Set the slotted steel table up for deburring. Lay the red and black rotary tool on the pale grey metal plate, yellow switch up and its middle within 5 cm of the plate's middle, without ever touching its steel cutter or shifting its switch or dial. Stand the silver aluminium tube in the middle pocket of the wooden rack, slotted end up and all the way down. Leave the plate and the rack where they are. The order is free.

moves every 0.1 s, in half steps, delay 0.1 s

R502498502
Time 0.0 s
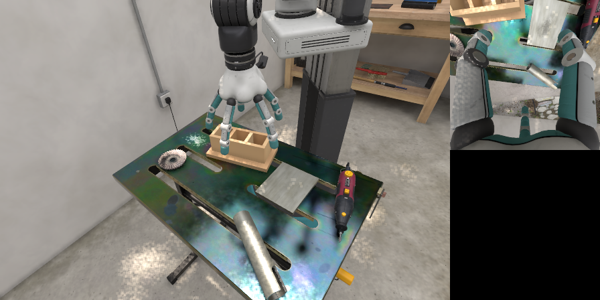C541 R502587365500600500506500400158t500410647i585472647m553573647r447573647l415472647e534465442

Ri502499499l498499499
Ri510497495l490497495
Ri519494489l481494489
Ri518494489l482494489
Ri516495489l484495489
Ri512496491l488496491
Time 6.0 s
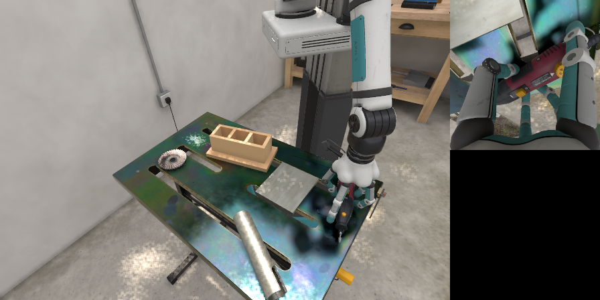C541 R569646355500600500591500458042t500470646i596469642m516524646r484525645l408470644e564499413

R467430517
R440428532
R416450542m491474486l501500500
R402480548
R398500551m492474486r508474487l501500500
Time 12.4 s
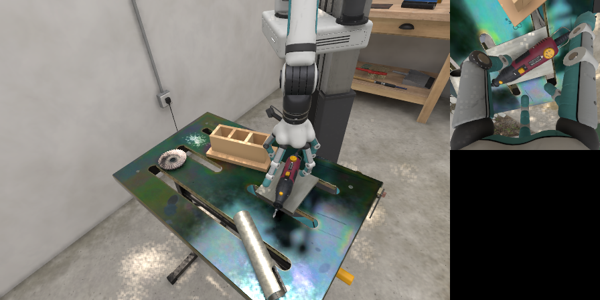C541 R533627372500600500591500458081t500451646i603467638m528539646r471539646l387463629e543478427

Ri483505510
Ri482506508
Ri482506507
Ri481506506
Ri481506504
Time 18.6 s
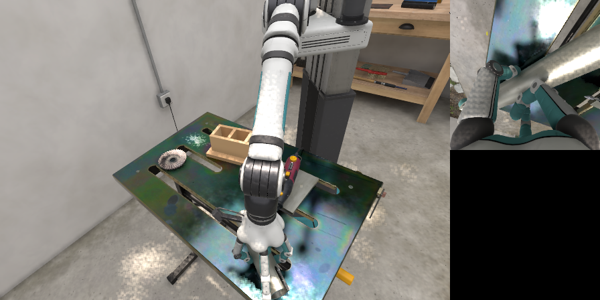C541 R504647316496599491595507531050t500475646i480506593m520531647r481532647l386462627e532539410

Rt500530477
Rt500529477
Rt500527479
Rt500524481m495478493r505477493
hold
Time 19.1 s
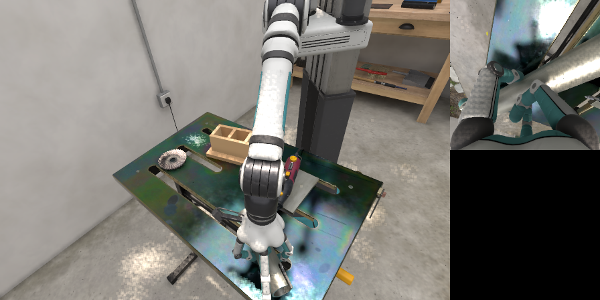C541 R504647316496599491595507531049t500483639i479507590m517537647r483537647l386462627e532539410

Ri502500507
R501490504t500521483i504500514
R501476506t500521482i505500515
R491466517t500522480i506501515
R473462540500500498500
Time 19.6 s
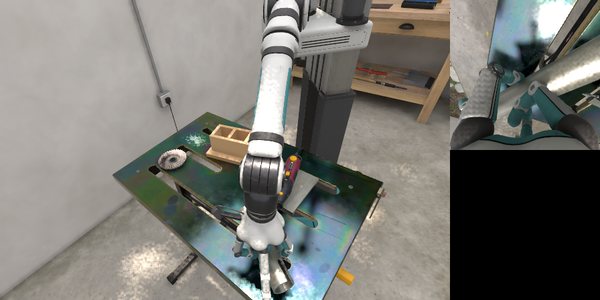C541 R504644316496599491595507531046t500485638i478507586m517535647r483536647l386462627e532536410

R457470564503500496500t500522480i506502515
R446482576503500494500
R442494579503498494500
R439498581503498494500
R442502579503500494500
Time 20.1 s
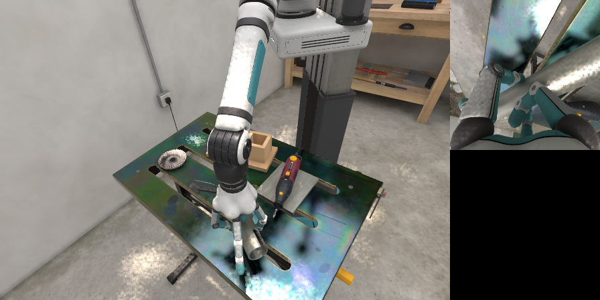C541 R490640334499600492595503532047t500486637i478508586m518536647r483537648l386462627e524517414

R444508576503500496500
R457516560502498498500
R478526535
R494526513
R501518506
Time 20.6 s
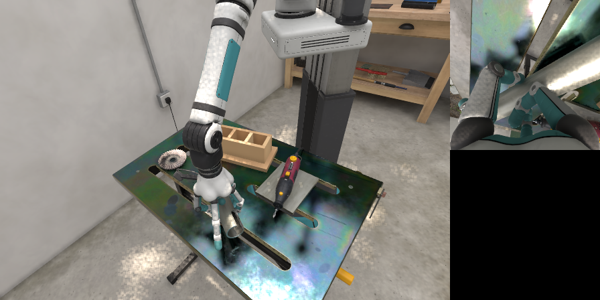C541 R479645348502600493594500533047t500486637i478508586m518536647r483537648l386462627e515513419

R502506502
hold
hold
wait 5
Rt500495498i504497513m509511501r491511501
R502496500t500487499i504496515m510512501r489511501
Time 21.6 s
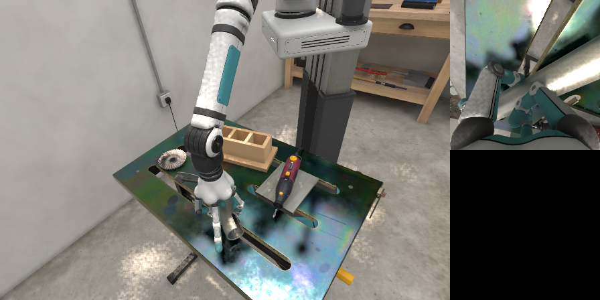C541 R479647348502600494594500533047t500486637i478508586m518536647r483537648l386462627e515516419

Rt500488497i504495515m512512501r488511501
Rt500484500i502498507m510511499r489511499
R503500505t500492504i500501497m506507499r494508499
Rt500498505i499504491m501503499r499503499
Ri498505487m498499499
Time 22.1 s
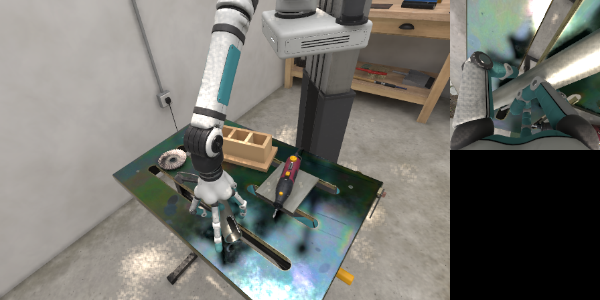C541 R479647348502600494594500533086t500468636i481504598m532552648r469552648l386462627e515516419

Rt500501503i498503492m499498500r501498500
Rt500496504i499500500m502497499r498497499
Rt500494505i500498504m503497499r497497499
Rt500494504i501498505m503498499r497497499
Rt500496503
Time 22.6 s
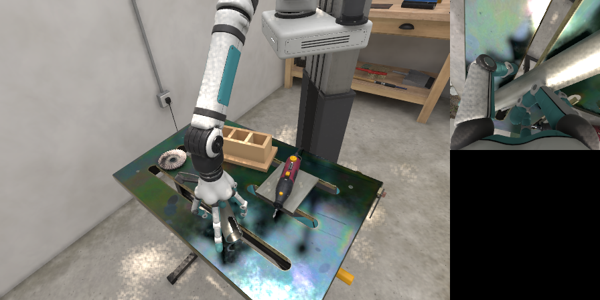C541 R479647348502600494594500533085t500466643i479508590m532549647r468550647l386462627e515516419

Rr498499500
R502494500m501500500
R505492497504500501500
R505490495512500502500
R505492493519500505500
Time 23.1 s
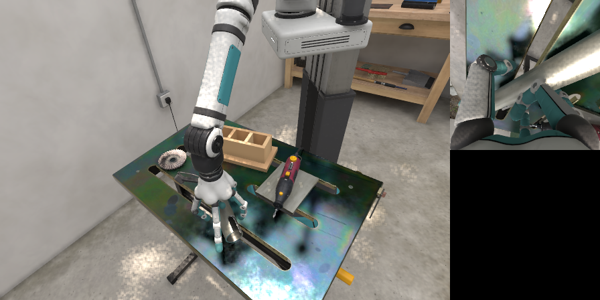C541 R480647348502600495594500533088t500462646i480507593m534548646r465548647l386462627e515516419

R505494493525500510500
R507496493529500511500
R507498495525500510500
R507498497517500507500
R504498499510500504500
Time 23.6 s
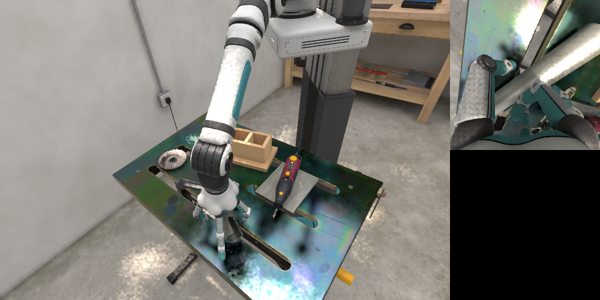C541 R481646346495598517594500533088t500462646i480507593m534548646r465548647l386462627e520529414

hold
hold
hold
Rt500510500m493490500r507490499
Rt500512503m496493503r506492503
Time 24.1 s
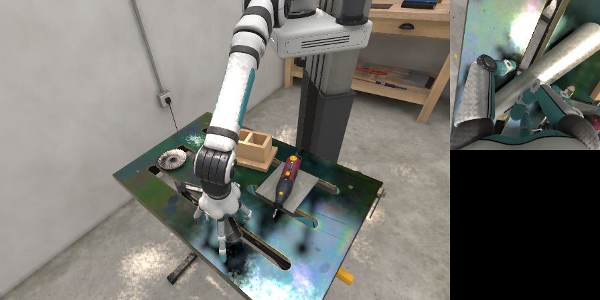C541 R481646346493598521594500533087t500462646i480507593m534548646r465547647l386462627e521533414

Rt500517499m496494503
Rt500526488m490485496r511485496
Rt500530482m489485497r511485497
Rt500529478m490485496r511485496
Rt500528475m491484496r509484495
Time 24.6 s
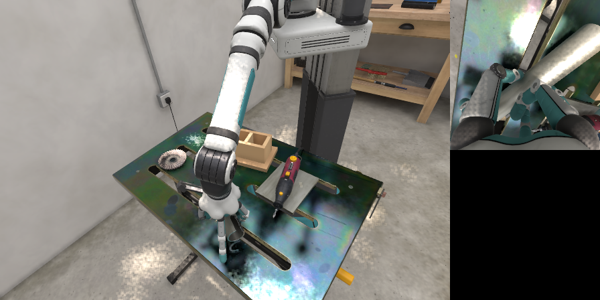C541 R481646346493598521594500533059t500484643i480507593m527541648r474539648l386462627e521533414

Rt500527474r508482495
Rt500526474
Rt500523478m492478495r508478495
Rt500520481m493476495r508476495
hold
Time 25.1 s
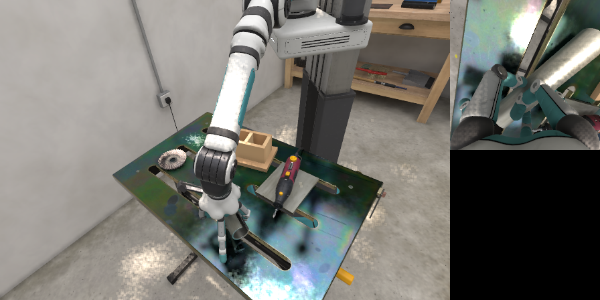C541 R481646346493598521594500533060t500493634i480507593m526548648r473546649l386462627e521533414

hold
hold
R501494504
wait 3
R502490502
R502478500
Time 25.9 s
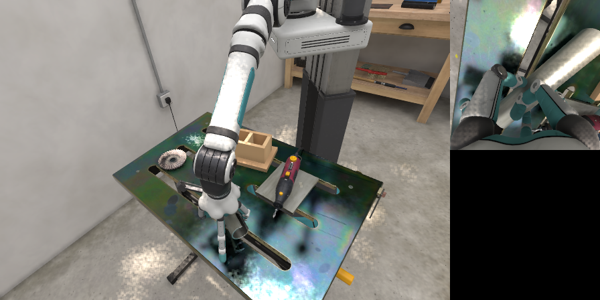C541 R481646346493598521594500533060t500492634i480507593m526548648r473546649l386462627e521533414

R502452498
R503424496498502502500
R493400493490512508500
R483388493481522515500
R476392498476528520500
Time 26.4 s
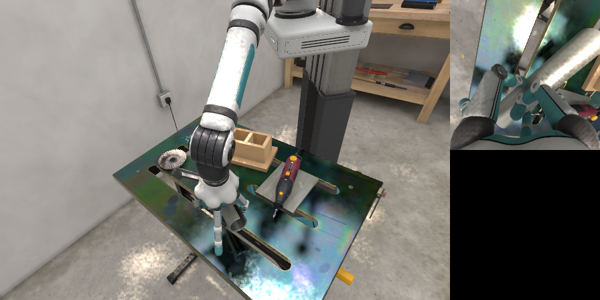C541 R480632344491598517596504529060t500492634i480507593m526548648r473546649l386462627e521519415

R475404502474530520500
R479412506474530520500
R480414513474530522500
R486416524474532522500
R490418533474532522500
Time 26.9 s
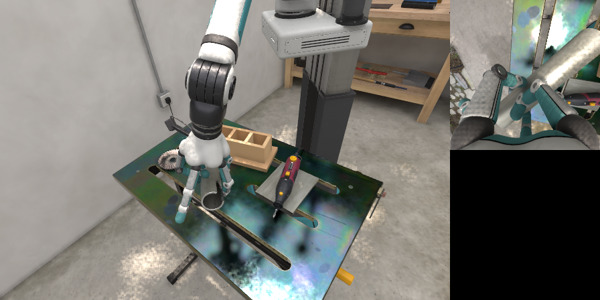C541 R473606344474597498597526498060t500493634i480507593m526548648r473546649l386462627e525490424

R497424542474530522500
R503430551474530520500
R510438559474530520500
R513446563474530520500
R515456566474530520500
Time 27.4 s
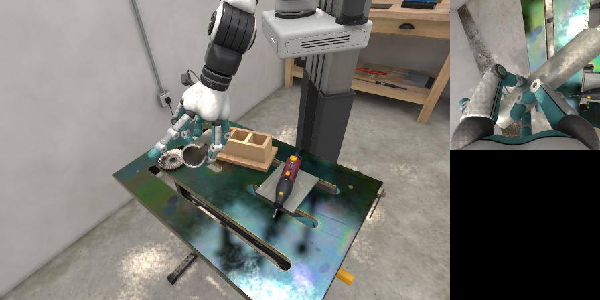C541 R471587355453587484584539463060t500493634i480507593m526548648r473546649l386462627e532468439

R515462566476528520500
R519466568477528518500
R522466573474530520500
R523468577474532520500
R529470580472532522500
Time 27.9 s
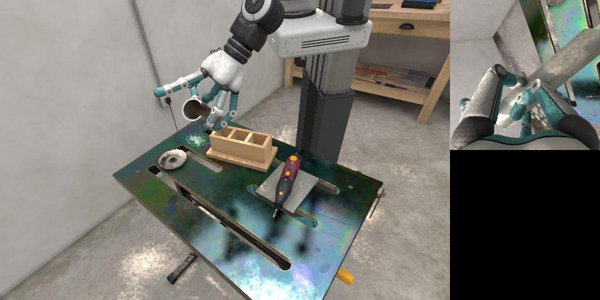C541 R475577374433572480563540433060t500493634i480507593m527548648r473546649l386462627e541457452

R531472580472532522500
R535476581472532522500
R536484583474532522500
R539492582474532522500
R539504580472532520500
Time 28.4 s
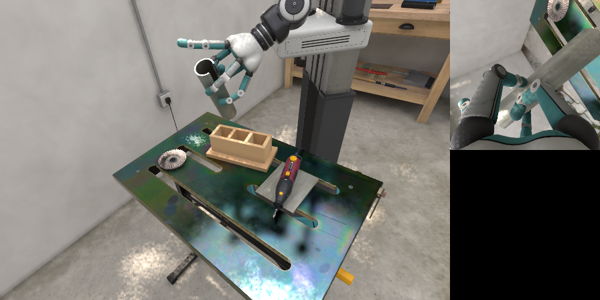C541 R483570395416552486533529410060t500493634i480507593m527548648r474546649l386462627e549452459

R540516576472532520500
R539530570474532522500
R538544561474532522500
R534564551474530520500
R526584537479526517500
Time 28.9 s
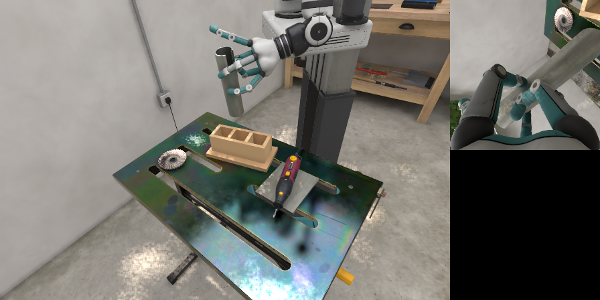C541 R494575415405532500502507400060t500493634i480507593m527548648r474546649l386462627e555458446

R516586523484520511500
R506564513
R501538508
hold
R500502502
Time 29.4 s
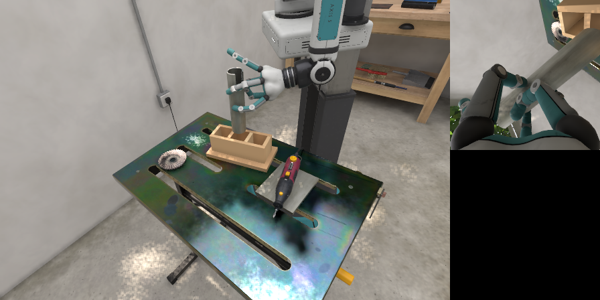C541 R498593420403523511488495401060t500493634i480507593m527548648r474546649l386462627e558477426

hold
hold
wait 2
R500500502
R498500500
R498500500498500502500
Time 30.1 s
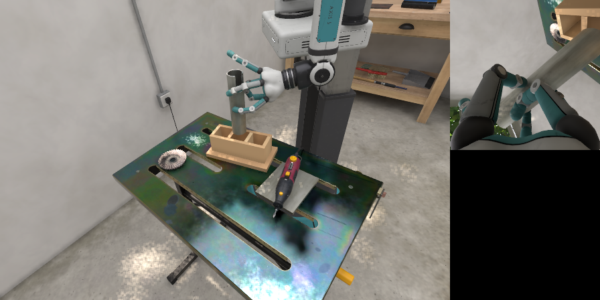C541 R498594420404524511488495401060t500493634i480507593m527548648r474546649l386462627e558478425

hold
hold
R501500504498500498500
R503506507499500496500
R501510506
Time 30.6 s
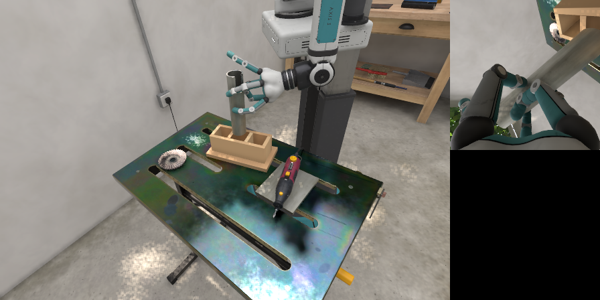C541 R498595420404525510488494401060t500493634i480507593m527548648r474546649l386462627e558478425

R499514504
R500514502
R500514502
R500514502
R500514502498500500500
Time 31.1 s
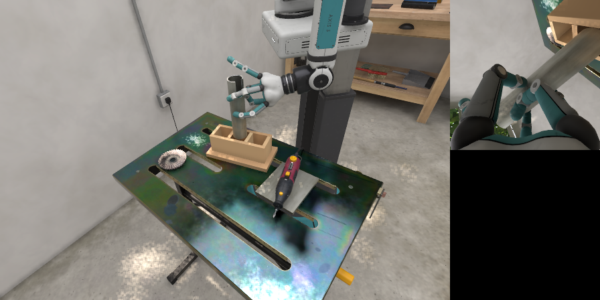C541 R498599421404525510488494401060t500493634i480507593m527548648r474546649l386462627e558481423

R500508502
hold
hold
R502506502
R500516502
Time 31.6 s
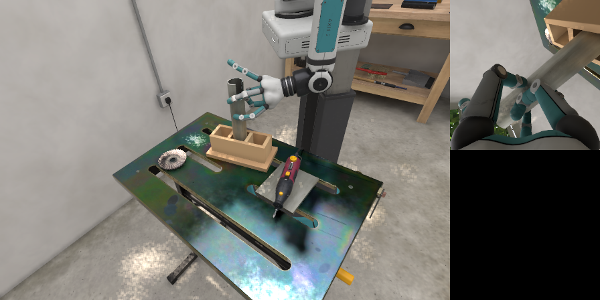C541 R498601420404525510488494401060t500493634i480507593m527548648r474546649l386462627e558483421

R500530500
R500540500
R500546502
R500544502
R500534502
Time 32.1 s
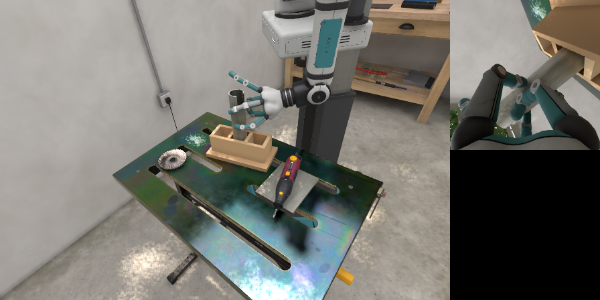C541 R498611420404525510488494401060t500493634i480507593m527548648r474546649l386462627e558492416

R502524502
R501514504
R500506502
hold
hold
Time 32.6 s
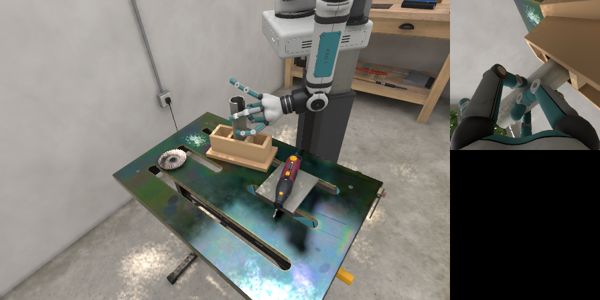C541 R498616420404525510488494401060t500493634i480507593m527548648r474546649l386462627e558499413

Rt500506493m504504500r497502500
Rt500486501m513514499r487514500
Rt500488498m514513499r486513499
Rt500487500m515513498r485513498
R500500502t500475509m507505499r492506498
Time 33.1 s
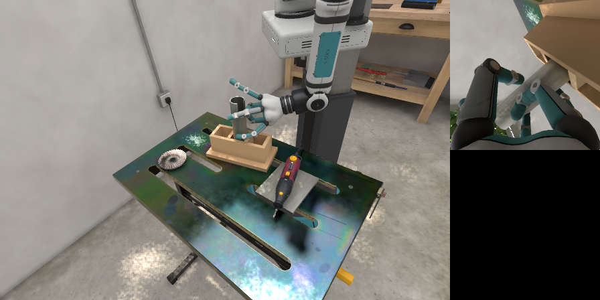C541 R498616420404525510488494401089t500483632i480507593m538560648r462558649l386462627e558499413

Rt500477512m502499499r498500499
Rt500483510m499495500r501497500
Rt500492506r501497500
Rt500496503
hold
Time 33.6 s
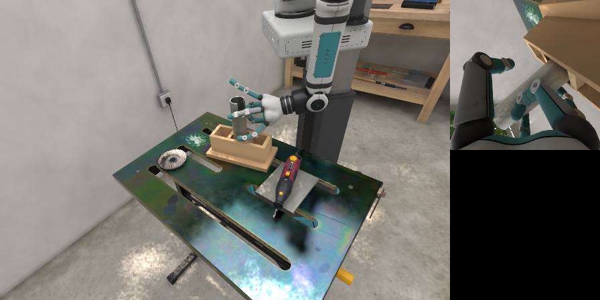C541 R498617420404525510488494401109t500457646i480507593m542559647r458559647l386462627e558499413

hold
R508494499t500499500
R521486494
R539478486
R556472483
R566468485
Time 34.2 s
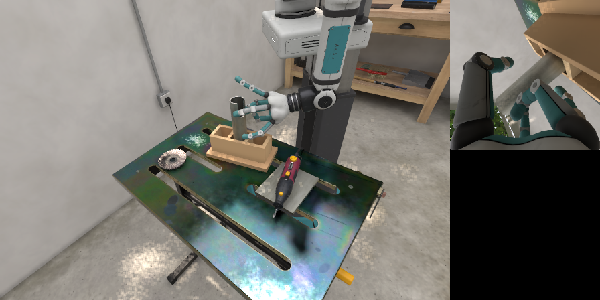C541 R504613418404525510488494401110t500455646i480507593m542559647r458559647l386462627e562496414

R569466490r500499499
R568468492
R564470493
R545476496
R527486499
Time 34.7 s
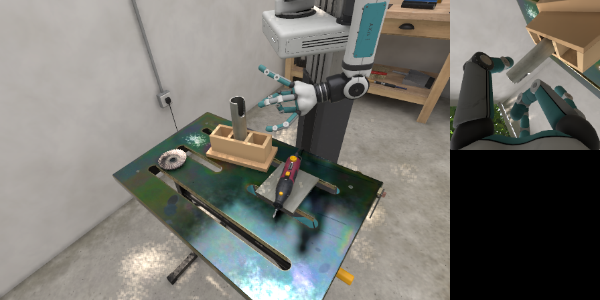C541 R522605415404525510488493401109t500455646i480507593m542559647r458558646l386462627e578489421

R510494500
R502498500
hold
hold
hold
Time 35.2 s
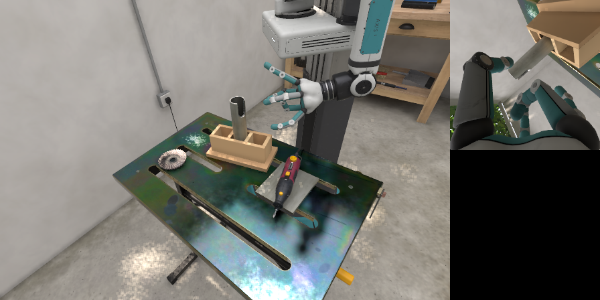C541 R525604414404525510488494401109t500455646i480507593m542559647r458558646l386462627e580487423

hold
hold
hold
hold
hold
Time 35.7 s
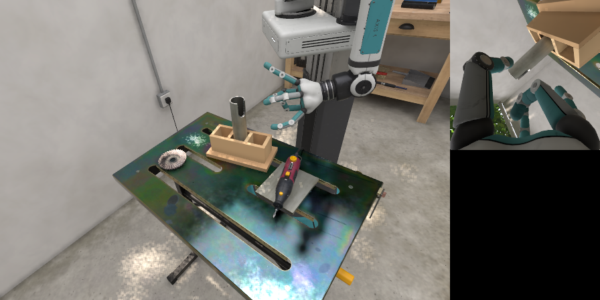C541 R525604414404525510488494401109t500455646i480507593m542559647r458558646l386462627e580487423

done
